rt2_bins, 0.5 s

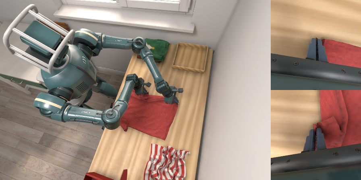R 415 115 18, 30 8 -95, 26 -97 -1, 6. L 643 98 17, 48 0 -88, -7 -100 -4, 3. Base. Camera 627 -311 1045, -25 37 -89, 94 29 -14

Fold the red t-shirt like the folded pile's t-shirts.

0 128 128 128 128 128 128 253 128 128 129 128 128 128 255 128 128 128
